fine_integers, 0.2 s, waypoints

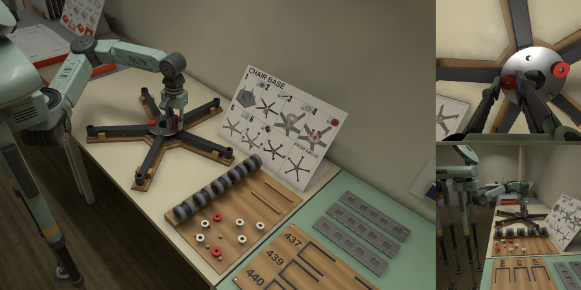R 632 -107 80, 1 0 -100, -35 94 0, 26. Base. Camera 40 -884 828, 55 51 -66, 71 -70 6
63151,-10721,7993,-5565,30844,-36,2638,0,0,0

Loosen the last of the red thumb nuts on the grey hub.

63062,-10642,7994,-7866,30420,54,6,-4,5,0
